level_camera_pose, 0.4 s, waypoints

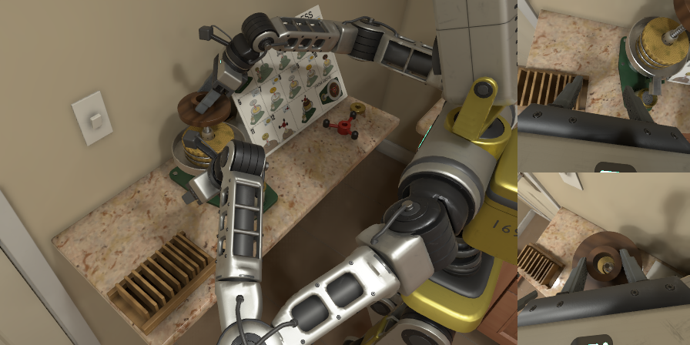R -134 580 811, -64 77 -2, -3 0 100, 55. L -119 642 591, -43 79 44, 71 0 70, 70. Base. Camera 827, -1 71 70, 100 1 0
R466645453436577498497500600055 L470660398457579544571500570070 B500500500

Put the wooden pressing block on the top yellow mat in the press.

R467650453436577498497500600045
